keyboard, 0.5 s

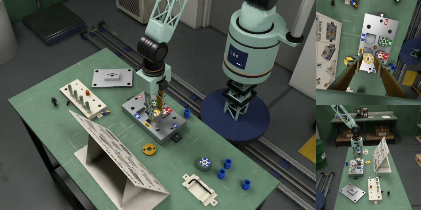R -24 1074 922, 1 100 -1, 69 -1 72, 45. Base. Camera 1198, -1 75 66, 100 1 0

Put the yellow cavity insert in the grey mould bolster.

> a10 f13 w5 e3 x9
